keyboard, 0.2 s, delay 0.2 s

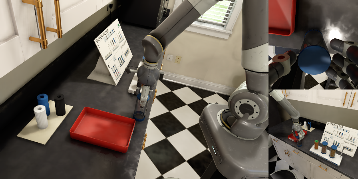R 127 592 728, 0 100 0, 12 0 99, 68, tips 0 -43 176, 30 38 178, 0 48 179, -30 37 177. Camera 1640, 8 60 79, 99 -14 0

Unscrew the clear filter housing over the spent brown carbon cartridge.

> r8 z2 middle 0 -1 0
